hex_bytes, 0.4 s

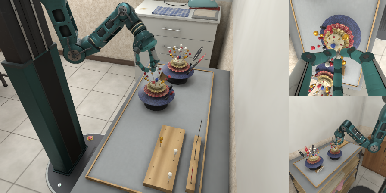R 21 476 781, 23 97 -10, -66 23 72, 12, tips 0 -13 152, 13 8 152, -12 7 152. Base. Camera 675, -1 63 78, 100 1 0

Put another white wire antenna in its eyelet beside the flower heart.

7FF803798800800800DCB8007B58018268148007CC815800800800800
